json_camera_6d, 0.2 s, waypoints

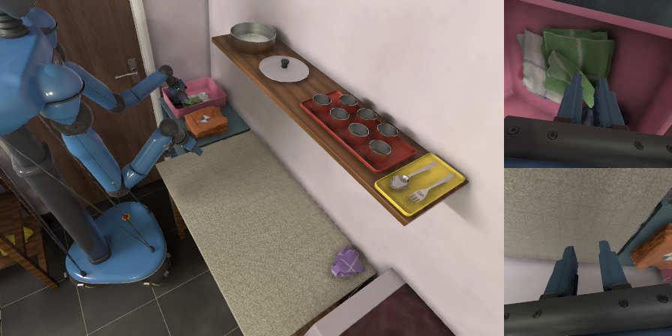R -252 -79 1313, 30 33 89, -79 -44 43, 30. L -405 -418 1758, 27 45 85, -79 60 -7, 19. Base. Camera 1147, 7 -66 -75
{"right": {"position": [-0.252, -0.079, 1.313], "rotation": [-0.539, 0.832, -0.130, -0.786, -0.442, 0.432], "gripper": 0.030}, "left": {"position": [-0.405, -0.418, 1.758], "rotation": [0.543, 0.656, -0.524, -0.795, 0.603, -0.068], "gripper": 0.019}, "base": [0.000, 0.000, 0.000]}

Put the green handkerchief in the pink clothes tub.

{"right": {"position": [-0.252, -0.080, 1.313], "rotation": [-0.546, 0.828, -0.129, -0.785, -0.451, 0.425], "gripper": 0.030}, "left": {"position": [-0.393, -0.453, 1.749], "rotation": [0.543, 0.658, -0.522, -0.793, 0.606, -0.062], "gripper": 0.012}, "base": [0.000, 0.000, 0.000]}
